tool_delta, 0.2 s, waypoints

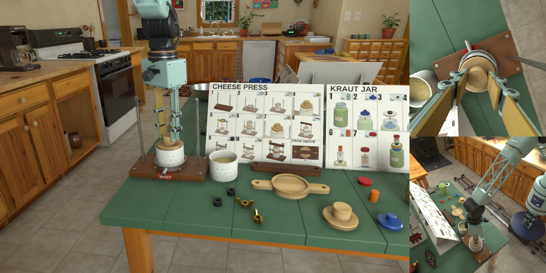R -128 347 823, 0 100 -1, -78 0 63, 43. Base. Camera 491, -1 40 91, 100 2 0

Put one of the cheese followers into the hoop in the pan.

R500500513500500500491 B500500500
